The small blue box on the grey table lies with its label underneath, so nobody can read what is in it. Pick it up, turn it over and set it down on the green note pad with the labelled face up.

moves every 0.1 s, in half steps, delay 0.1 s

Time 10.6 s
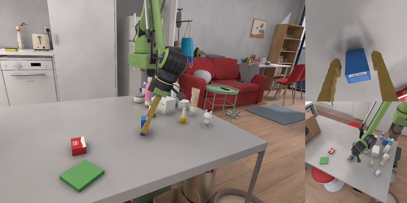C518 R497578398471596501494500400063e508426499

R500500500498498462500
R500498500499500461500
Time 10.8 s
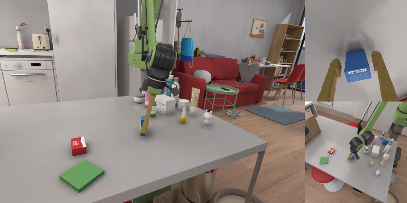C518 R497578398485599500495499400063e503423499

R500500500499500461500
R498500501498500462500
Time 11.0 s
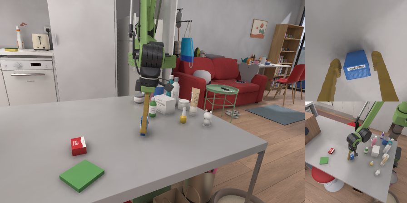C518 R497578398495600500495500400063e498422500

R499498503498500462500
R501498502498500462500
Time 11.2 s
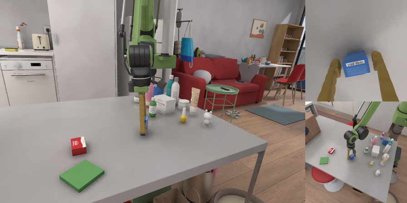C518 R497578398513599499495500400063e493421500

R500498500498500462500
R500498500499500461500
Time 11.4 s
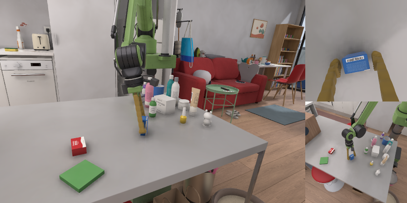C518 R497578398526596498495499400063e488422499

R501498502499500461500
R501498502498500462500
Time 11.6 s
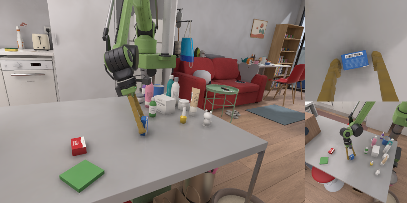C518 R497578398540592498495500400063e483424499

R503496501498500462500
R503496501498500462500
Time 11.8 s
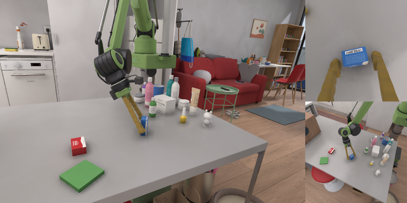C518 R497577398552585497495499400063e478427498

R503496501499500461500
R503496501499500466500
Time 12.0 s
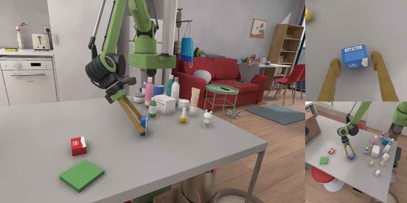C518 R497577398564577496495499400063e473430497

R502498499499500472500
R504496500499500481500
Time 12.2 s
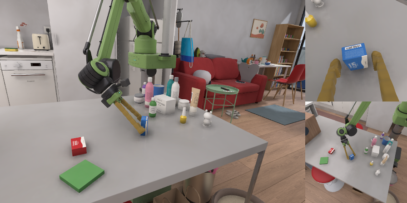C518 R497577398572569496495500400063e470435496

R503498501
hold
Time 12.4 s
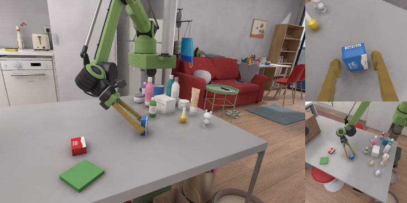C518 R497577398576565496495500400063e468438495

hold
R502498499500500500473
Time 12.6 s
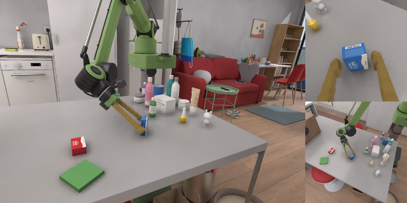C518 R497577398576565496495500400063e468439495

R501498497
hold
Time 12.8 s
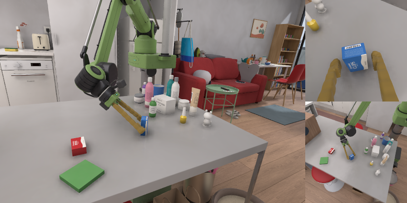C518 R497577398576564496495500400062e467439495

hold
hold
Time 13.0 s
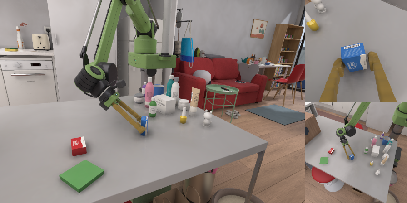C518 R497577397576564496495500400048e467439495

hold
hold
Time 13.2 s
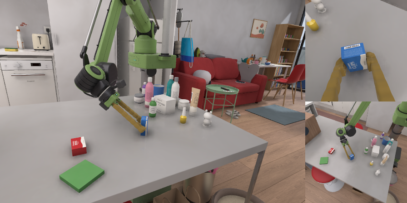C518 R497577397576564496495500400039e467439495

R503500501500500500495
hold
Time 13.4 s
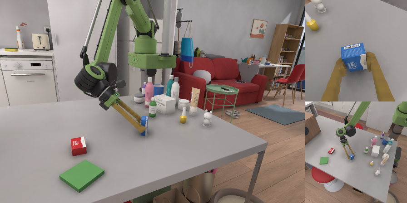C518 R497577397576564496495500400039e467439495

hold
R498486496500494506500
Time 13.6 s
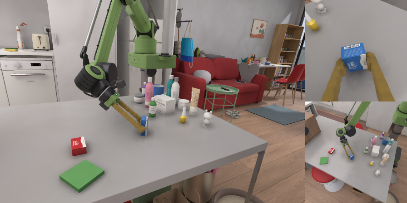C518 R497577397576564496495500400039e467439495

R496474491500488515500
R494468481499484524500
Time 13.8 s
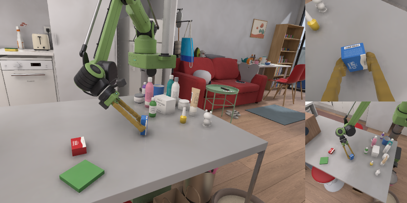C518 R497576397576565497496500400039e468438495

R494468470499482530500
R499472460498480533500
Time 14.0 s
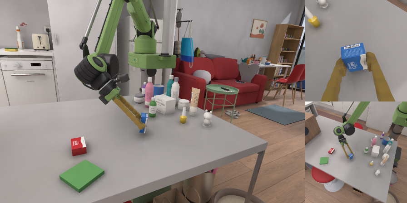C518 R496572394568574502504500400039e470435496

R508476451496478532500
R516482444494478533500
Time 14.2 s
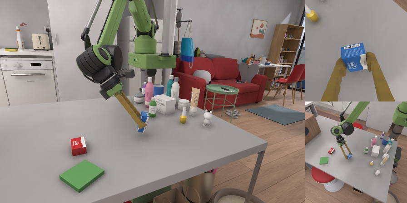C518 R496569389558581507512500401039e474434496

R522486437494480533500
R527486433491480532500
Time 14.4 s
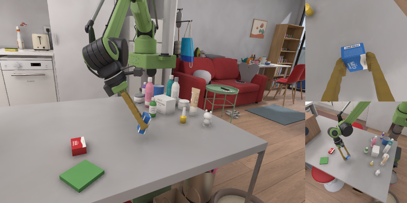C518 R497567383547588510521500402039e479435495

R528490430489480531500
R525492434487478531500
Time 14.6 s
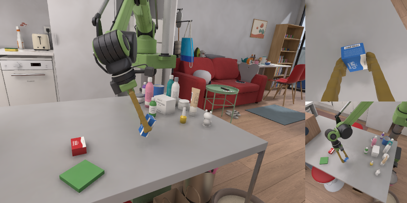C518 R500566376536593511528501404039e484439493

R519492436487478531500
R506494439486480529500
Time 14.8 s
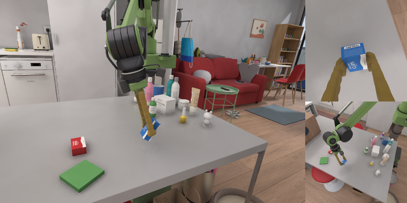C518 R502565369524596510536500407039e489444492

R493496447484480530500
R479496454482478529500
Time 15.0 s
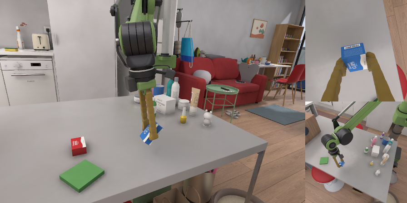C518 R502565362514599507543501410039e493449491

R465496462482478529500
R447500470482478529500
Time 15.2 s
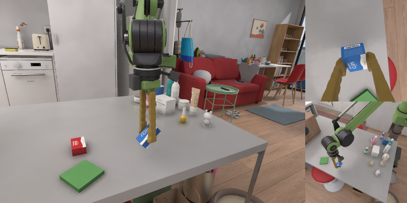C518 R500565358503600501550500414039e496451490

R436500476481478527500
R430500481481478527500
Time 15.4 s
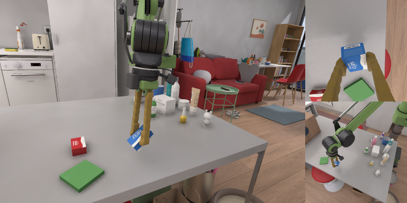C518 R493565354493600495557500418039e496450490

R424502483480480525500
R423504482478480526500
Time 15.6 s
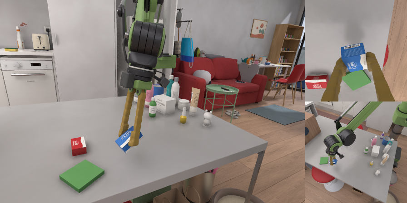C518 R486565352484598486564500423039e495447491

R425502481478478524500
R435504479478478524500
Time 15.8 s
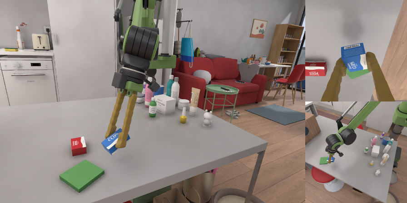C518 R479566351478595479568499427039e494443492

R442508474477478522500
R452512468476478521500
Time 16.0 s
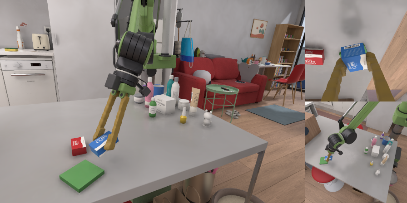C518 R470567348471590467575500434039e492440493

R462514464475480519500
R476516467476484516500
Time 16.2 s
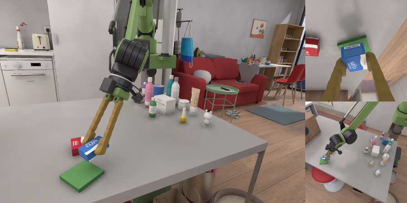C518 R465568344468584457580500440039e490441493

R486514476482486514500
R495508487
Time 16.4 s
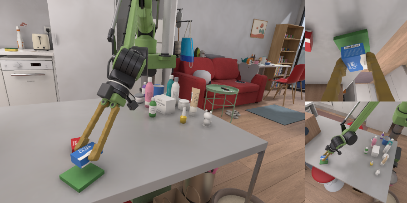C518 R462570340466579448584499445039e489443492

R500502496496498502500
hold
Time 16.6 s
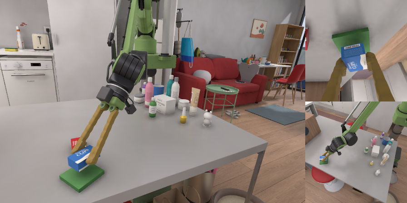C518 R462571339466577446585500447039e489444492

R503498501500500500500
R501500502
R497510497
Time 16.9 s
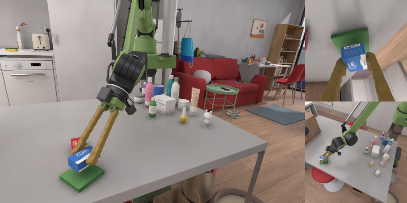C518 R462571339466576445585500447039e489444492

R493520492
R494524491
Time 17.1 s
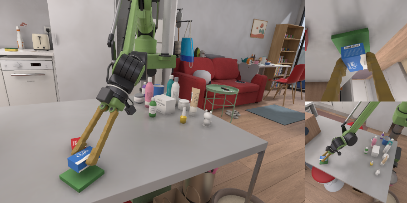C518 R462572339466576445585500447039e489446491

R496520495
R499516498
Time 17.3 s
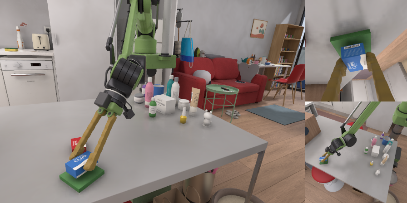C518 R461575338466577445585500447039e488449491

R500512500
R501506502
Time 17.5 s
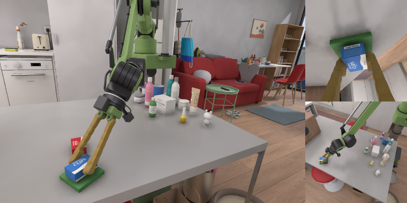C518 R460577337466577445585500447039e488451490

hold
hold
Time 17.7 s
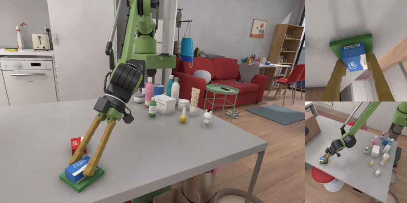C518 R460578337466576445585500447039e488452490

R503500501500498500514
hold
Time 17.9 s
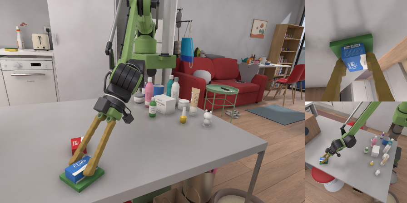C518 R460578337466576445585499447039e488452490

R501500502501500502500
hold
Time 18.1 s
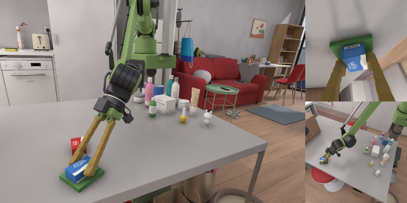C518 R460578337467576445585499448044e488451490

hold
R502498499
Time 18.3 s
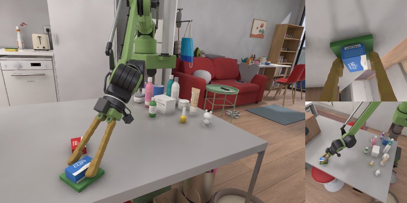C518 R460578337466576445585500448053e488452490

R503496501500500500517
R505480507
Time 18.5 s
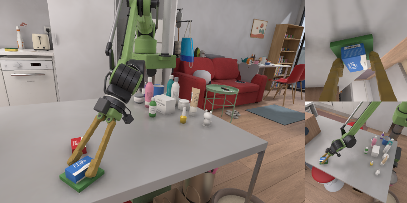C518 R460578337466576445585500448054e488452490

R507460512
R512432519
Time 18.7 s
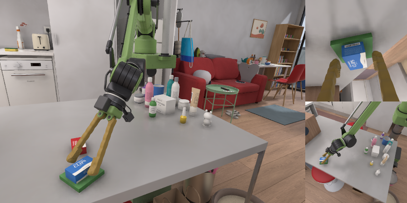C518 R460576338466576445585500448069e488450490

R516414524
R519404527
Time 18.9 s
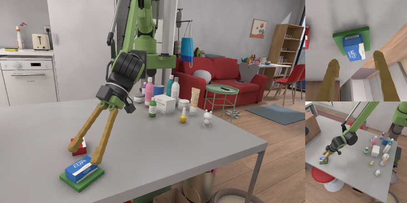C518 R462568340466576445585500448070e489443492

R519406525
R515418520
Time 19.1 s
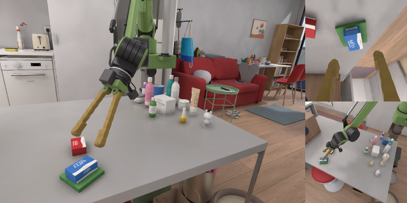C518 R464558343466576445585500448070e490433495

R511436517
R506466509
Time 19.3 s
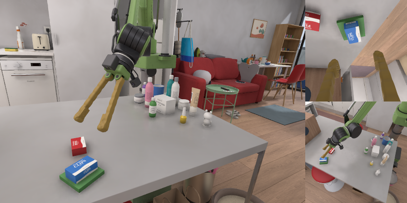C518 R465549345466577445585500448070e491425498

R502488504
R500498500
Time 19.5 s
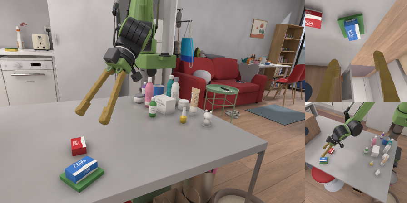C518 R465547346466577445585500448070e491421500

hold
hold
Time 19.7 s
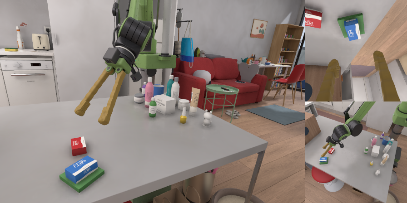C518 R465547346466576445585500448070e491421500

hold
hold
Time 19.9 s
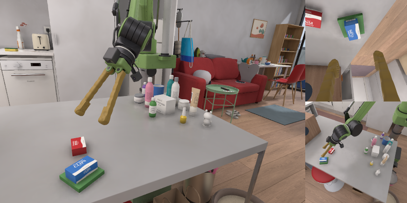C518 R465547346466576445585500448070e491421500

hold
hold
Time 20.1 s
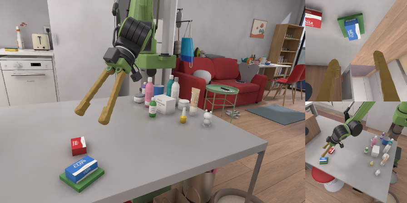C518 R465547346466576445585500448070e491421500

hold
hold
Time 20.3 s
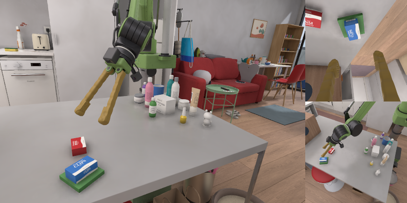C518 R465547346466576445585500448070e491421500

hold
hold
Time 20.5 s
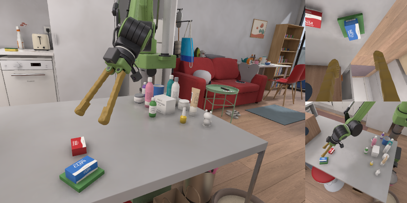C518 R465547346466576445585500448070e491421500

done
